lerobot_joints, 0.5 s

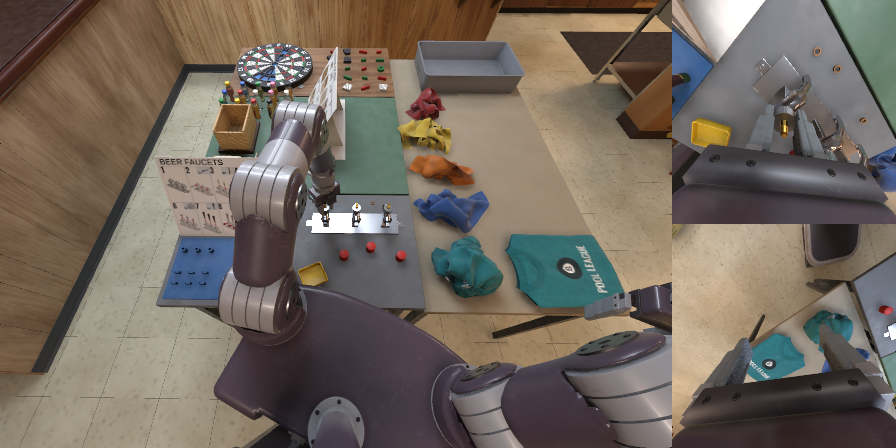R joints 43 25 -5 119 0 42 -43, 323 -433 360, 0 0 -100, 0 100 0, 94. L joints 13 47 36 74 0 22 -131, 465 285 112, 1 0 -100, 88 -47 0, 29. Torso joints 914. Base. Head 25 60. Camera 3 28 917, 45 21 -87, 42 -91 0
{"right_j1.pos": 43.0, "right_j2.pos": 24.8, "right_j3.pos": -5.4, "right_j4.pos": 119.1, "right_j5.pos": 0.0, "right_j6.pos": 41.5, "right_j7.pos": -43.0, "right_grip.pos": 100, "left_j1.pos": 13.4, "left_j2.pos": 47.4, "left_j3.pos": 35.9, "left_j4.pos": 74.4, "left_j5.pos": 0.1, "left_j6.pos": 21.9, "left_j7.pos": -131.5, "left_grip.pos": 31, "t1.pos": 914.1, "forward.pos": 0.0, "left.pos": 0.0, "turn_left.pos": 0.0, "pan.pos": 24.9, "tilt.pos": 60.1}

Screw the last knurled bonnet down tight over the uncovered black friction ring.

{"right_j1.pos": 43.0, "right_j2.pos": 24.8, "right_j3.pos": -5.4, "right_j4.pos": 119.1, "right_j5.pos": 0.0, "right_j6.pos": 41.5, "right_j7.pos": -43.1, "right_grip.pos": 100, "left_j1.pos": 13.2, "left_j2.pos": 47.4, "left_j3.pos": 35.9, "left_j4.pos": 74.6, "left_j5.pos": -0.4, "left_j6.pos": 21.6, "left_j7.pos": -166.0, "left_grip.pos": 47, "t1.pos": 914.1, "forward.pos": -0.1, "left.pos": -0.1, "turn_left.pos": 0.0, "pan.pos": 24.9, "tilt.pos": 60.1}
